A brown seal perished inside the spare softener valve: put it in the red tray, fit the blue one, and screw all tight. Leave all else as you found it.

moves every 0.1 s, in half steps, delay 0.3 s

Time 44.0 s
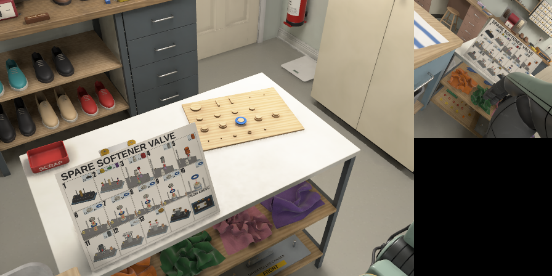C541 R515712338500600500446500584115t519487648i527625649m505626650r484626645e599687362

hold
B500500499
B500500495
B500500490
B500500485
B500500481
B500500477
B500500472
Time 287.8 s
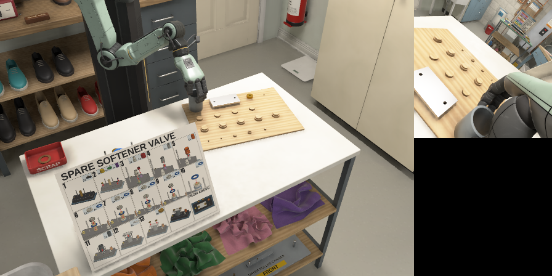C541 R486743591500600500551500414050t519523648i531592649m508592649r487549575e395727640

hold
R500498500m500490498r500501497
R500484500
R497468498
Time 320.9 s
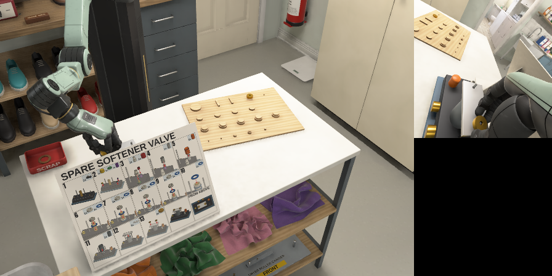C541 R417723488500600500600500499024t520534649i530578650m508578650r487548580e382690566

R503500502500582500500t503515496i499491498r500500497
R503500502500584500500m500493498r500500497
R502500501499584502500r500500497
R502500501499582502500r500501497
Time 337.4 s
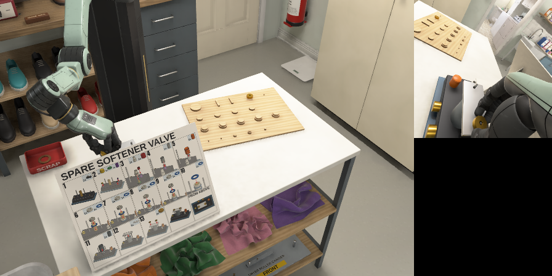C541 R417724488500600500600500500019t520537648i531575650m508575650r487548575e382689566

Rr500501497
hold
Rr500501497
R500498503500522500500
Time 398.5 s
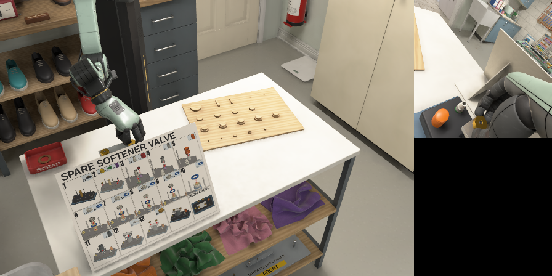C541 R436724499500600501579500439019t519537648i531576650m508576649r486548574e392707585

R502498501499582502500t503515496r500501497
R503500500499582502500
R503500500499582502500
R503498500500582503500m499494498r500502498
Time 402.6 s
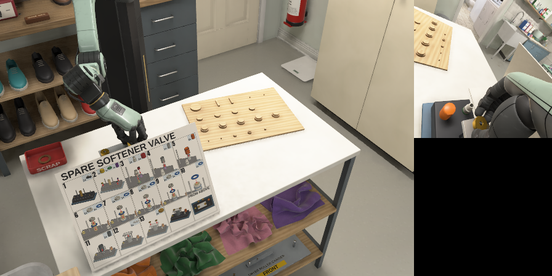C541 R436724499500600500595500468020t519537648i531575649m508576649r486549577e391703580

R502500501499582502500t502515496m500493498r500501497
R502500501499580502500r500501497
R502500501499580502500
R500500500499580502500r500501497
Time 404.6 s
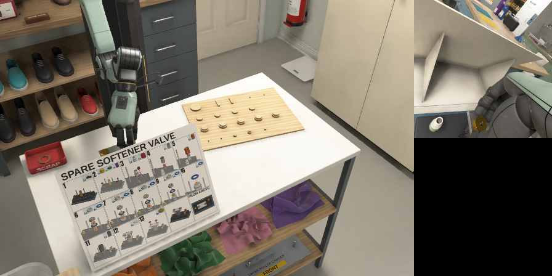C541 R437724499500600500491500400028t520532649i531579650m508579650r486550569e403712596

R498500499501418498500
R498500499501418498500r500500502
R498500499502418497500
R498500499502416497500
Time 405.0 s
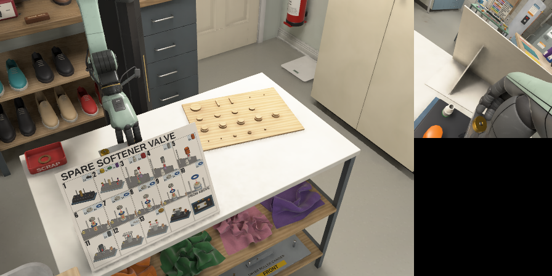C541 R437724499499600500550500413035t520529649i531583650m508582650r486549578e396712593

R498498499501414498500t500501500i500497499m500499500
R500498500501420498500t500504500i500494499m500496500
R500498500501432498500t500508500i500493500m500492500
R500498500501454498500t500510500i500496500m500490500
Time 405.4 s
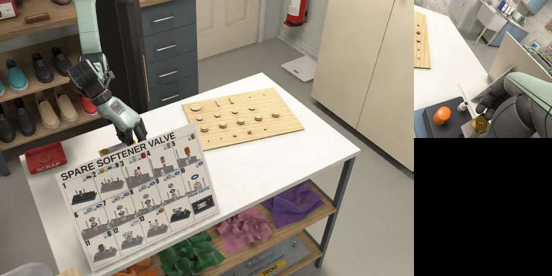C541 R436724499499600500592501460035t520529649i531583650m508582650r486549580e392705582

R500498500501480498500t500504500i500496500m500495500
R500500500500522500500t499500500i500499500m500499500
R500500500500560500500t500507498i499496499m500497498r500500498
R499500502500578500500t501514496i499494498m500494497r500500496
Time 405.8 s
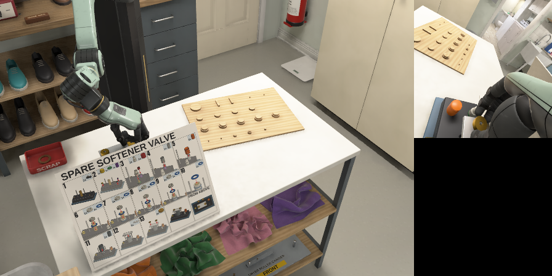C541 R436724499500600500600500509022t520535649i531577650m508576650r486549580e392695571

R500500503500584500500t503518494i499492497m500492496
R502500501500586500500t503516495r500500496
R502500501500584500500t503516495i498491498m500491497r500500497
R502498501499582502500r500500497
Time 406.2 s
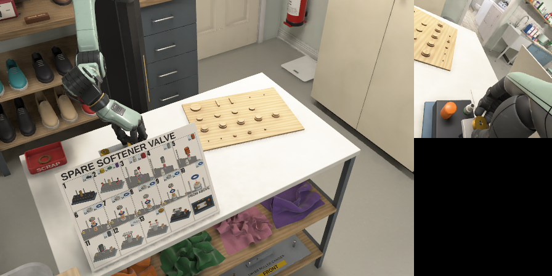C541 R436724499500600500596500474020t519536648i531576650m508575650r486549578e391702579

R502500501499582502500r500501497
R502500501499582502500r500501497
R502500501499582502500
R502500501499582502500t504517495r500501497
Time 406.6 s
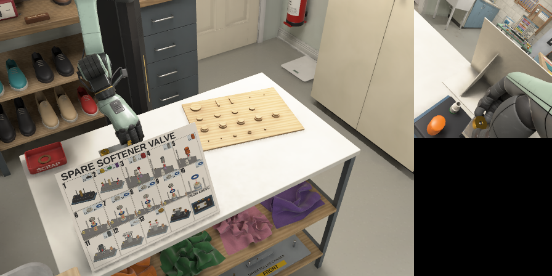C541 R436724499500600501561501421019t519537648i531575650m508575650r486549574e394711591

R502500501499582502500
R503500500500582503500
R503500500500582503500r500501498
R503500500500584503500
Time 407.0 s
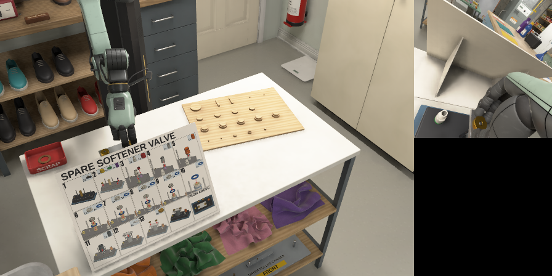C541 R437724499501600500503500400019t519537648i531575650m508574650r486550570e401712596

R501500498502582501500t502513497i499493498m499494498
R501500498502556501500t501505499i500497499m500498499r500500501
Rt500500499i500501500m500501500r500499501
R500500500502474501500t501500500
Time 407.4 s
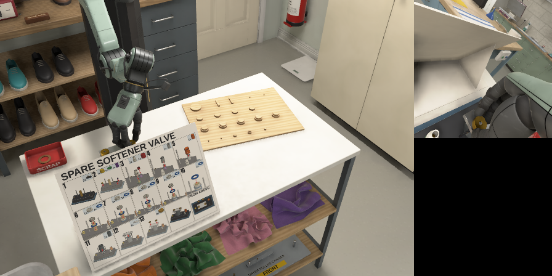C541 R437724499501600500442500418019t520537648i531575650m508574650r486551568e411707592

R500500500502434501500t501500500i500501500m500501500
R499500502500418500500t500499500i500501500m500501500
R499500502498416499500t500498500i500503500m500503500
R500500500498418499500t500494500i499507500m500507500r500499503
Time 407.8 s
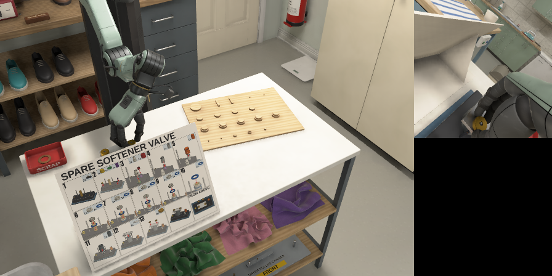C541 R437724499500600500430500428022t519535648i531576650m508576650r486551568e414704590

R500500500500420500500t500495500r500499506
R497500500501420498500t500497500i500504500m500504500r500498507
R497500500501422498500r500499507
R497500500500422497500i501499500r500499505
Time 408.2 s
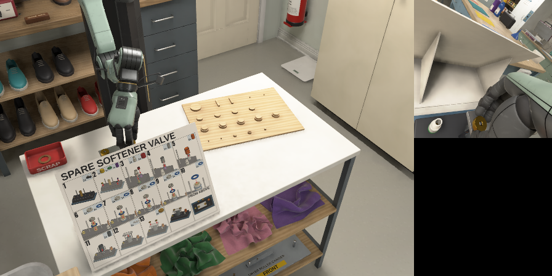C541 R437724499499600500487500401027t520533648i531579650m508579650r486550569e404712596

R498500499500420497500i500499500r500500504
R498500499501420498500
R498500499504418498500
R498500499504416498500
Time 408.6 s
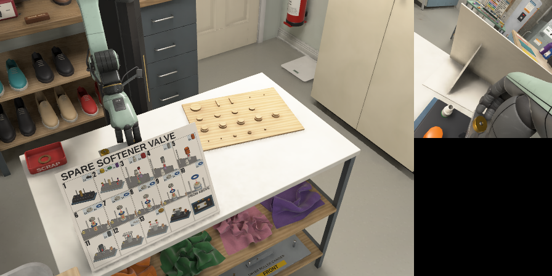C541 R437724500499600500546500411035t520530648i531583650m508583650r486548578e396712594

R500500497501416498500
R498500499501420498500t500503500i500496500m500496500
R498498499501428498500t500506500i500492500m500493500
R500498500501446498500t500509500i500494500m500490500
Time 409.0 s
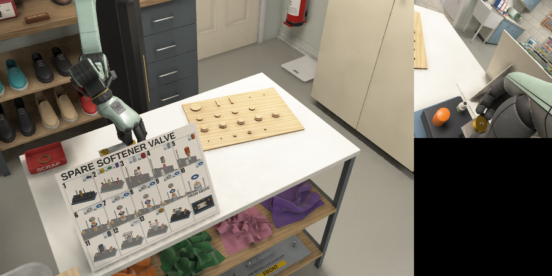C541 R436724499499600500590501456034t520530648i531582650m508583650r486548580e392706583

R500498500503472500500t500509500i500494500m500495500
R500500500502490501500t500499500i500498500m500499500
Rt500504498i499495498m500498498r500500499
Rt501511496i499492497m500494497r500500496
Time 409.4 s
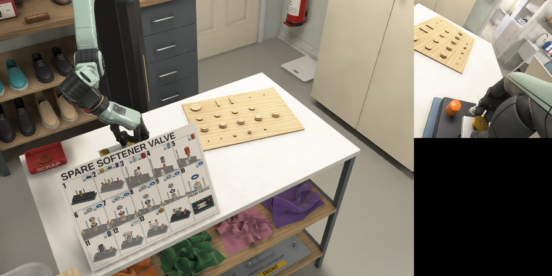C541 R436724499500600499600500508023t520534648i531577650m508576650r486548580e392695572

Rt501517495i499491497m500492497
Rt501510497i499494498m500495498r500500496
R499498502t501510498r500500497
R499498502500506500500r500500497
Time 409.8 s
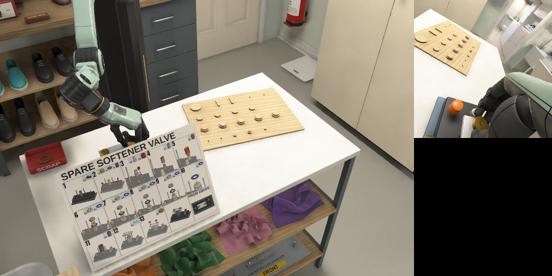C541 R437724499500600500599500512021t520535648i531575650m508575649r486548578e392694570

R499498502500534500500r500501497
R499498502500566500500t501511497r500501497
R499500502500580500500t502513496i499493498m500494498r500501497
R500500503500584500500t502514496i499492498m500493497r500501497
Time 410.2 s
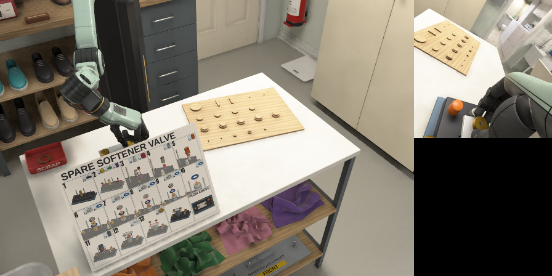C541 R437724499500600500599500510020t519536648i531575650m508575649r486548574e392694571

R502500501498584499500t502515496r500501497
R502500501498582499500
R502498501499582502500r500501498
R502500501500582503500r500501499
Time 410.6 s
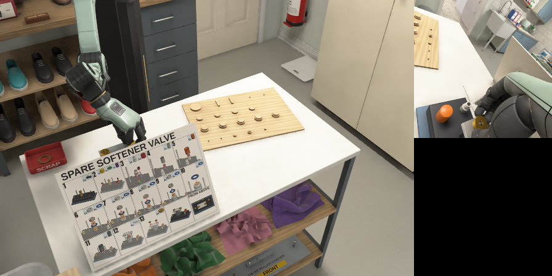C541 R436724499500600501589501455019t519537648i531575650m508575649r486550570e392706583

R502500501499582502500
R502500501499582502500
R502500501499582502500
R503500500500582503500
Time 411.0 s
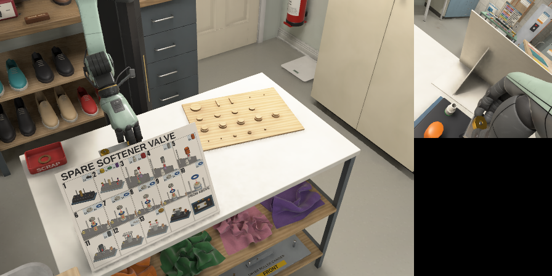C541 R436724499500600501545500411019t519537648i531575650m508575649r486551567e396712593

R503500500500582503500
R503500500500582503500
R501500498502584501500t504515496
R501500498502578501500t503510497i499494498m499495498
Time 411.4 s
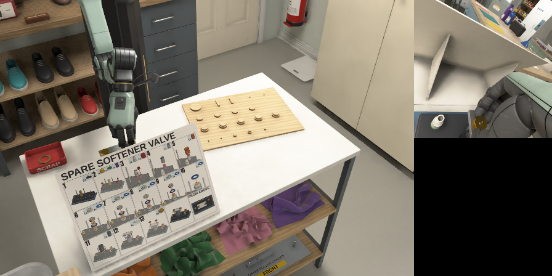C541 R437724499501600500484500401019t519537648i531575650m508575649r486551567e404712596

R500498500500550503500t501503499i500498499m500498499
R500498500500512503500t501500500i500501500m500501500
R500498500502466501500t501500500
R499500502502430501500t501500500i500502500m500501500
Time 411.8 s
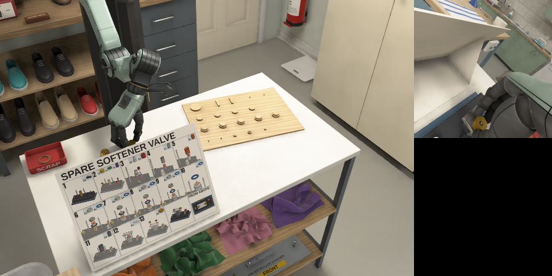C541 R437724499501600500429501429019t518536648i531574650m508575649r486551567e414704590

R499500502500418500500t500499500m500501500
R499500502500418500500t500497500i500504500m500504500
R500502500500418500500t500494500i499506500m500505500r500499504
R498502499501418498500t501495500r500499506
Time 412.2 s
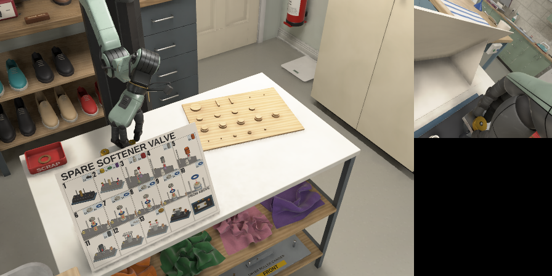C541 R437724499500600500445500417022t519535648i532576650m508577649r486551567e411707592

R497500500500420497500t501498500r500499507
R497500500500420497500m500501500r500499507
R499500502501420498500r500499506
R500500500501422498500r500499505
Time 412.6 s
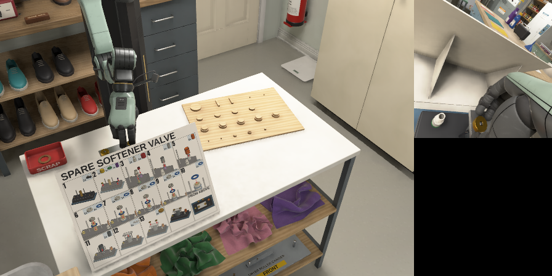C541 R437724499499600500505500400032t519530648i531582650m508581649r486550571e401712596

R498502499501420498500
R498500499501418498500r500499501
R498500499502420497500i500499500m500499500
R498500499502426497500t500504500i500496500m500495500
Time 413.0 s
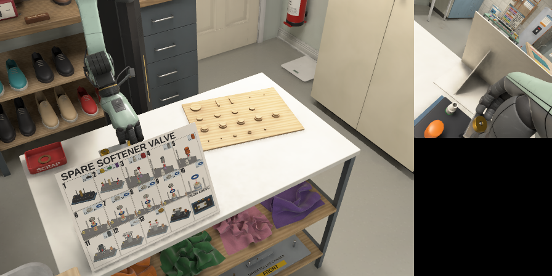C541 R437724500499600500561500421033t519530648i531583650m508582649r486549578e394711591

R498498499501436498500t500507500i500492500m500492500
R498498499501460498500t500510500i500490500m500494500
R500500500501488498500t500503500i500499500m500499500
R502500501502530501500t501507498i499498499m500497498r500501497
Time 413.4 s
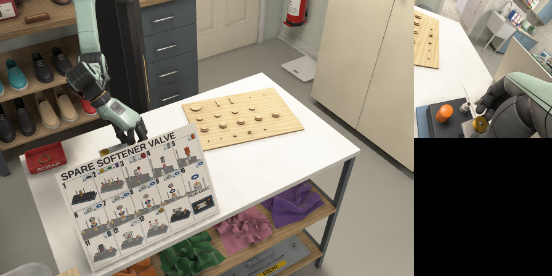C541 R436724499500600500595500469032t519531648i531581650m508581649r486548579e391704580

R500500503502566501500t501514495i499495497m499494497r500500496
R500500503500582500500t502515495
R502500501500584500500t503515496i499492498m500493498r500500497
R503500500499584502500t505514497m500492498r500500497
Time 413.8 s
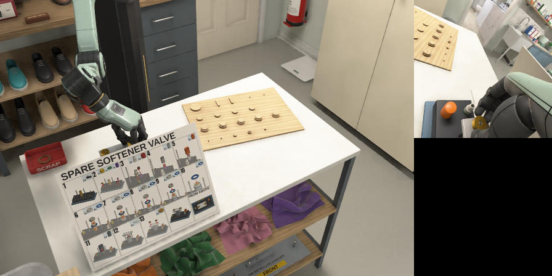C541 R436724499500600500597500477022t519536648i531577650m508577650r486548579e391702578

R503500500499582502500r500500497
R502500501497582500500r500501497
R502500501499582502500t506515496r500501497
R501500498499570502500
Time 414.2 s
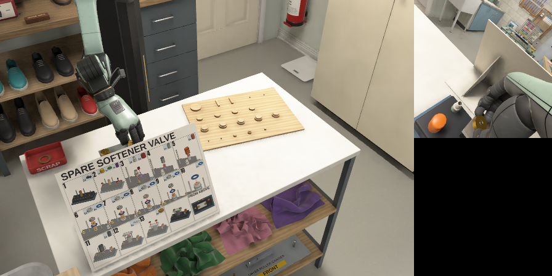C541 R436724499500600501565501424019t517538648i531575649m508575649r486549574e394710590

R501500498499548502500r500501497
R500500500499530502500
hold
Rr500501498
